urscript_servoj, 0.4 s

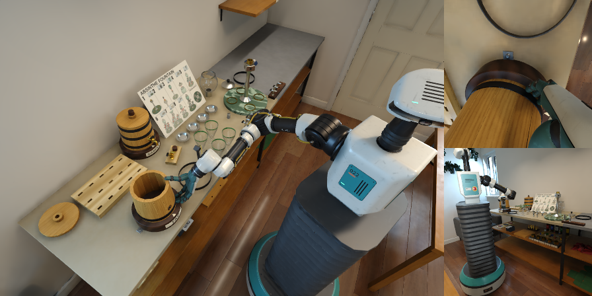R joints -17 59 109 24 -46 -131, 467 -520 938, 95 -29 -14, -12 8 -99, 96, tips 15 -25 115, 21 127 110, 3 129 111, -13 121 113, -28 115 94. Torso joints 377. Base. Camera 688 73 1857, -44 -51 -74, -78 62 3
servoj([-0.3015, 1.0315, 1.9042, 0.4213, -0.8033, -2.2782])
rq_move(0)
set_thumb([0.015, -0.025, 0.115])
set_index([0.021, 0.127, 0.110])
set_middle([0.003, 0.129, 0.111])
set_ring([-0.013, 0.121, 0.113])
set_little([-0.028, 0.115, 0.094])
set_torso([0.377])
set_base([0.000, 0.000, 0.0000])

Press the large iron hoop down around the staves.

servoj([-0.2907, 1.0205, 1.8954, 0.3794, -0.7818, -2.2684])
set_thumb([0.015, -0.024, 0.116])
set_index([0.021, 0.121, 0.114])
set_middle([0.004, 0.122, 0.115])
set_ring([-0.012, 0.120, 0.113])
set_base([0.000, 0.000, -0.0001])
